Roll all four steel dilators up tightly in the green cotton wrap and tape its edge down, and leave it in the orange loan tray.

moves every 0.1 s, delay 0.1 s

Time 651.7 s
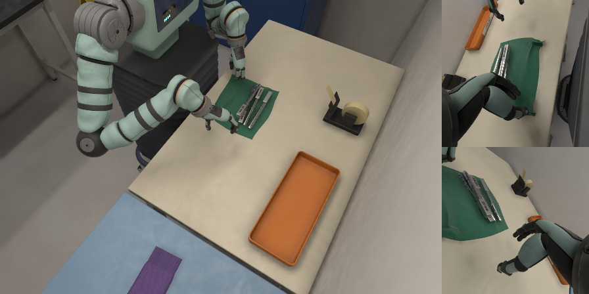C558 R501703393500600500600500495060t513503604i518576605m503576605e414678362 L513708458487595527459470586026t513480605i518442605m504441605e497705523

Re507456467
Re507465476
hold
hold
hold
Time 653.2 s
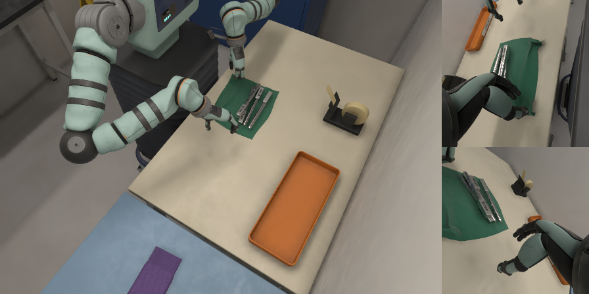C558 R501703393500600501600500495060t513503604i518576605m503576605e416664352 L512708459488595528459470586026t513480605i518442605m504441605e546678528

L500498501e523464490
Le509485496
hold
hold
hold
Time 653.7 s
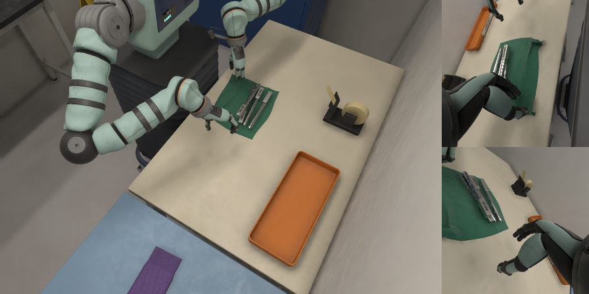C558 R501703393500600501600500495060t513503604i518576605m503576605e416664352 L512708459487595527459470586026t513480605i518442605m504441605e557664524

R508499513499504500500t500504500i500497500m500496500 L512496506498497499500t500499500i500501500m500501500
R517499526499508500500t500510500i500491500m500490500 L525493511495494497500
R523499534500511500500t500512500i500489500m500488500 L534493514493492496500
R526499538500513500500t500512500i500489500m500488500 L539493514492491495500m500501500
R526499539499513500500t500501500i500499500m500499500 L540494511492490494500
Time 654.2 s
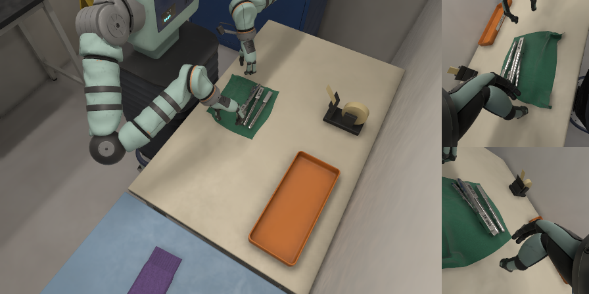C558 R510704406500600500598500479039t513513605i518565606m503564605e435678361 L527706463490598517448480583025t513479605i518443605m504442605e557658540

R525499539499513500500t501511498i500493499m500497499 L540496508492489494500
R525500538500513500500t500499500i500497500m500498500 L539497506492488494500
R525499537500512499500t500503500i500495500m500495500 L537497505493489494500
R521499532499510499500t500507499i500495499m500497500 L531497504494491495500
R515499525500508500500t502524493i500485496m500493498e522507534 L522497503495493496500
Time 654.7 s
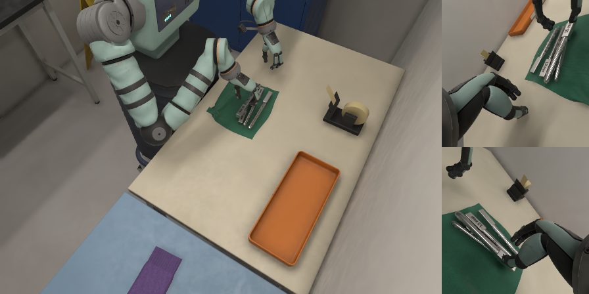C558 R523704425500600500591500459031t513517604i517560605m503561605e454690382 L546705466497600504432495574024t513479605i518443605m504442605e554653552

R507499514500505500500t500500501i500499500m500499500 L512498502497496497500
R501499503t499495501i500504501
R499499499500500499500t499488503i500508502
hold
hold
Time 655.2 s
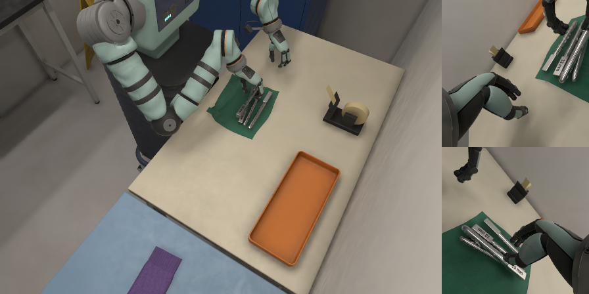C558 R526704430500600499588500453026t513520604i518559605m503559605e460692392 L551704467500600500429500570024t513479605i518443605m504442605e552652556

hold
hold
R498498499
R498499498 L498498499
hold
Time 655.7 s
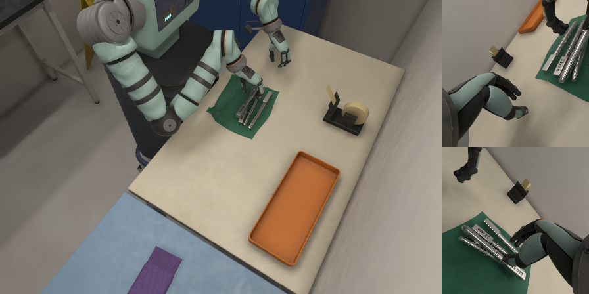C558 R526704430500600499589500453027t513519604i518559605m503559605e459692392 L551704467500600500429500570024t513479605i518443605m504442605e552652556

L498499499
L499499500500499500500
hold
R497502501499500501500
R495508503496500502500 L498498499
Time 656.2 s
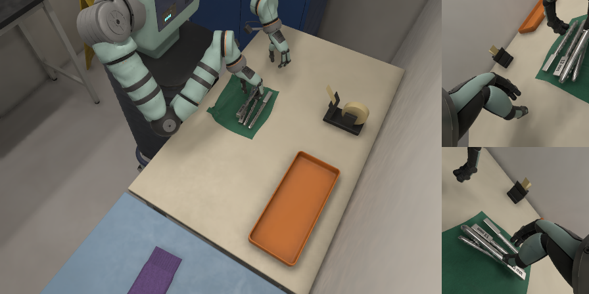C558 R526705430499600499589500454027t513519604i518559605m503559605e459692392 L551704467500600500428500570024t513479605i518443605m504442605e552652556

R494513503495500502500
R495516502497500502500
R497515501
R498512500
R498508500500500500500e501497494
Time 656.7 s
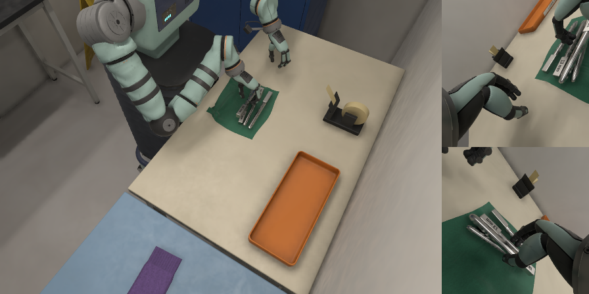C558 R524713431497600494589500453027t513519604i518559605m503559605e458693392 L551704467500600500428500570024t513479605i518443605m504442605e553653555

hold
hold
hold
R499499500t500506500i500495500m500495500
Rt500511500i500489500m500490500
R499499499t500504500i500498500m500499500 L499499500
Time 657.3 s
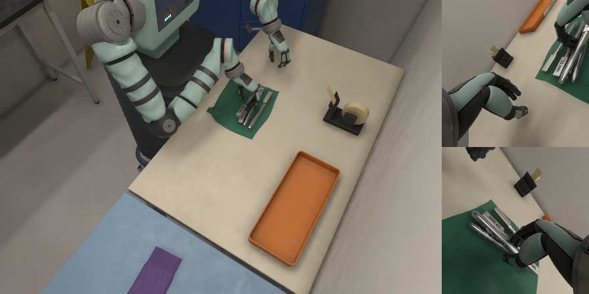C558 R524714431496600494588500453019t513524605i518555605m503555605e458692390 L551704467500600500428500570024t513479605i518443605m504442605e553653555

Ri500499500m500499500
Rt500501500i500498500m500499500
Rt501508498i500492498m500495499
Rt501515495i500488496m500494498
Rt502517494i499488496m500494498
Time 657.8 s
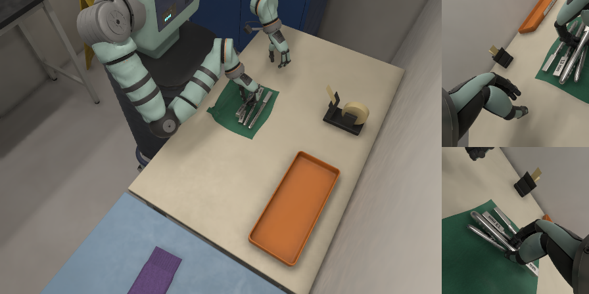C558 R524714431496600494588500453012t513527604i518551605m503552605e458692390 L551705467500600500428500570024t513479605i518443605m504442605e553653556

R499494500
R498487499501500499500
R495484493503500498500m501495498
R490485483504499498500t500505499i500496499m500498500
R485489473504498498500t500505498i500495498m500499500e482491468
